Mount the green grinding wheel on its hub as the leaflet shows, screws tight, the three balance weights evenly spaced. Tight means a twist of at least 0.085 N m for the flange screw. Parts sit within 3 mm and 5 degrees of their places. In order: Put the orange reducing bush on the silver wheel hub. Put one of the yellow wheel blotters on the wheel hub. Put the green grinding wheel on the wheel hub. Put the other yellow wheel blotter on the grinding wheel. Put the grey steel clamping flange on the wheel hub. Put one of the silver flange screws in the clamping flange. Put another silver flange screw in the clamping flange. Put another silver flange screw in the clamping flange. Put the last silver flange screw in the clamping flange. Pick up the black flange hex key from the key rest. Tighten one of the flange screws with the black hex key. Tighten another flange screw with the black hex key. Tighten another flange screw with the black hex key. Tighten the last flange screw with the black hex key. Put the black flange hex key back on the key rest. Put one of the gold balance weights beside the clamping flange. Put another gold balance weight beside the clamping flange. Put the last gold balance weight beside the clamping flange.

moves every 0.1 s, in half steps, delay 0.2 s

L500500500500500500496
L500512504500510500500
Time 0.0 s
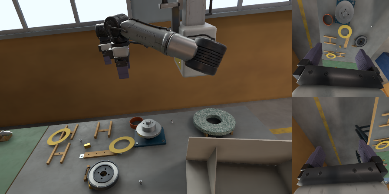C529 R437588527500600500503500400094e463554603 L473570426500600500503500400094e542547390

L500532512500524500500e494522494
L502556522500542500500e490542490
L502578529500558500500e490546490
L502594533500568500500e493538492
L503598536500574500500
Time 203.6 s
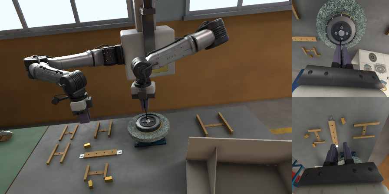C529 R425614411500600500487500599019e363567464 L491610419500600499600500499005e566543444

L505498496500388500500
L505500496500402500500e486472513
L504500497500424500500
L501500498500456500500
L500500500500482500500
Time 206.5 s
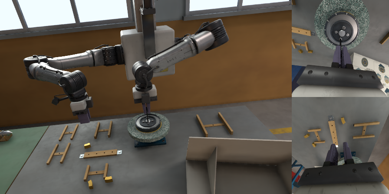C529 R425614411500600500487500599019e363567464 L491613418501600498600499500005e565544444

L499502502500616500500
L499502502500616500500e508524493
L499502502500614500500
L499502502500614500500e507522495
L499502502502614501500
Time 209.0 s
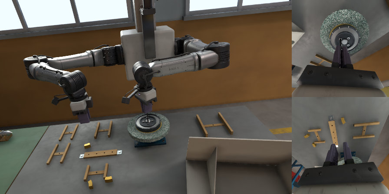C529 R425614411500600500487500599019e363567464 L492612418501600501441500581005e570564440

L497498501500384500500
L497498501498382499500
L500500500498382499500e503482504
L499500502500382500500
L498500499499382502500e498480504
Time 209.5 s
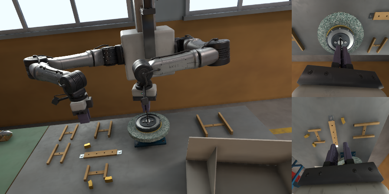C529 R425614411500600500487500599019e363567464 L491611419500600502400500505005e570561440

L498502499500382500500
L498498499500382500500
L498500499500382500500e495478504
L500500500500382500500
L501500498500382500500e494474506
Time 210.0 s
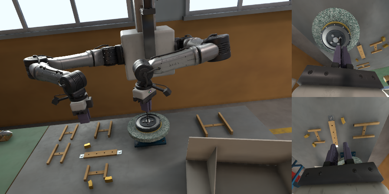C529 R425614411500600500487500599019e363567464 L491612418499600501459500409005e569555441

L501500498500382500500
L499498497500382500500
L500498500500382500500e492474507
L501500498500382500500
L501500498498380499500e489472508
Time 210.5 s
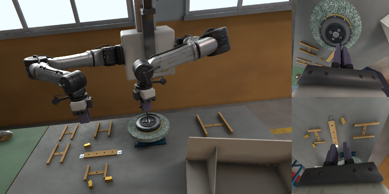C529 R425614411500600500487500599019e363567464 L491611418499600499552500415005e568551442

L501500498500380500500e486470508
L502500501500382500500
L502500501500382500500e487468511
L502500501500382500500
L503498499498382499500e483466514
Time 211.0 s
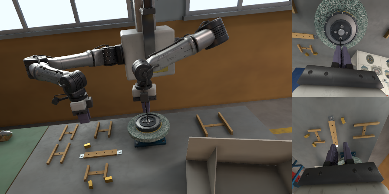C529 R425614411500600500487500599019e363567464 L491612418501600499598499518005e564541445

L503500499498382499500
L500498500499390502500e481468514
L500498500499428502500
L500498500500470500500
hold
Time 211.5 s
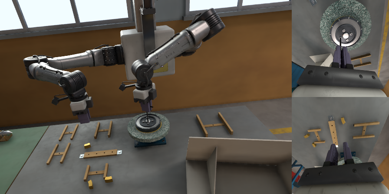C529 R425614411500600500487500599019e363567464 L492611418501600499543500590005e560534448

L500500500500498500500
hold
hold
L499502502
L499504502
L499508502
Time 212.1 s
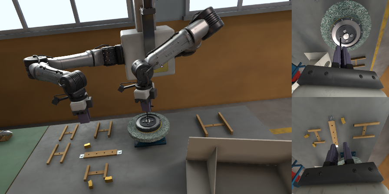C529 R425614411500600500487500599019e363567464 L492611418502600499540500592005e560533448

L500510500
L500508500
L500506500
L500504500500506500500
L500502500500518500500
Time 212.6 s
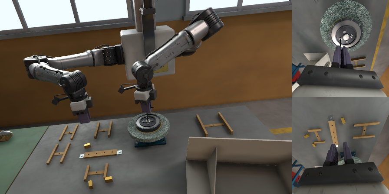C529 R425614411500600500487500599019e363567464 L492613418502600499540500592005e560534448

L500502500500556500500
L498502499500596500500e516528488
L498502499502616501500
L498502499502620501500e518532487
L498502499502620501500
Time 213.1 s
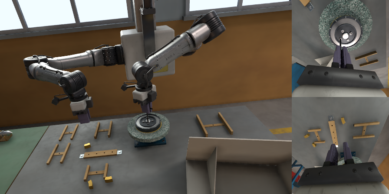C529 R425614411500600500487500599019e363567464 L492613418502600498579500562005e563540446

L497502501500620500500
L497502501500620500500e512530491
L497502501500620500500
L499502502502620501500e511526492
L499502502502620501500
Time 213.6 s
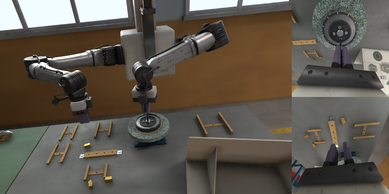C529 R425614411500600500487500599019e363567464 L491614418500600498591499458005e567547443

L499502502500620500500
L499502502500620500500e506524494
L499502502502620501500
L499502502502618501500
L499502502500618500500e505520496
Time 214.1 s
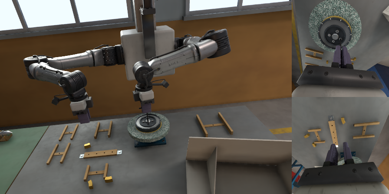C529 R425614411500600500487500599019e363567464 L491614418499600499515499401005e569553442

L501502503500620500500
L501502503502620501500e502518496
L502502501502620501500
L502502501502620501500
L502502501500620500500e499512497
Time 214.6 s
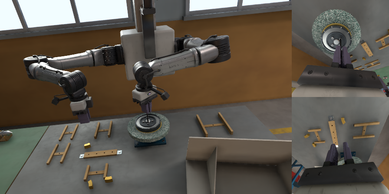C529 R425614411500600500487500599019e363567464 L491614419499600501413500451005e570559440

L500502500500620500500
L500502500500620500500
L500502500502618501500e501514498
L500502500502610501500
L500502500500570500500
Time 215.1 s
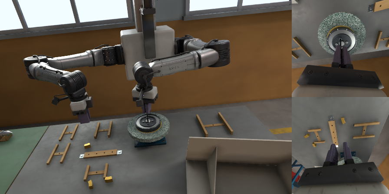C529 R425614411500600500487500599019e363567464 L492614419501600501411500546005e570563440

L500502500500528500500
hold
hold
L500492500500488500500
L499486502500472500500
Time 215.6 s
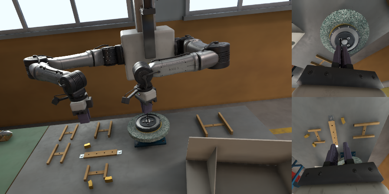C529 R425614411500600500487500599019e363567464 L492614418501600501447500585005e570564440

L499486502500438500500e501482503
L498494499500404500500e501484503
L498498499500384500500
L499502502500382500500e501486503
L499500502500382500500
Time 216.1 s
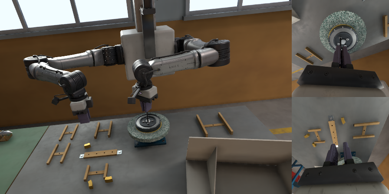C529 R425614411500600500487500599019e363567464 L492612419501600502411500546005e570561440

L498498499500382500500e498480504
L498500499500382500500
L498500499498382499500e500480504
L500500500500382500500
L498500499500382500500e497478505
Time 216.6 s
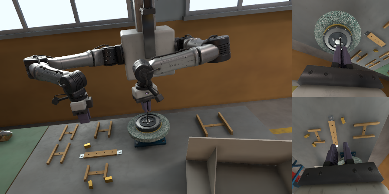C529 R425614411500600500487500599019e363567464 L491612419499600501413500452005e570558441

L499500497500382500500
L499498497500382500500e492470507
L500500500500380500500
L501498498500380500500
L501500498500382500500e492474507
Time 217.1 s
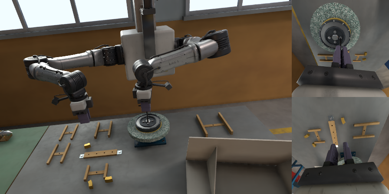C529 R425614411500600500487500599019e363567464 L491612418499600499513500401005e568550442

L501498498500382500500
L500500500500382500500e488470509
L503500499500382500500
L503500499500382500500e483468511
L503500499500382500500
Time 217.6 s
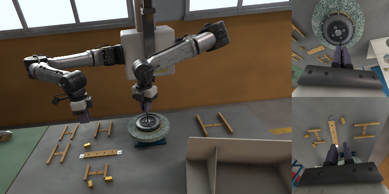C529 R425614411500600500487500599019e363567464 L491612418500600499589500455005e566545444

L502498501498382499500
L502500501498382499500e481466514
L499500502500382500500
L500498500500388500500
L500498500500428500500
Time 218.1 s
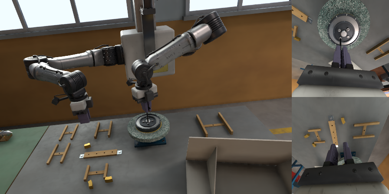C529 R425614411500600500487500599019e363567464 L492612418502600499581499558005e562536447

L502500501500470500500
hold
hold
hold
L501502498
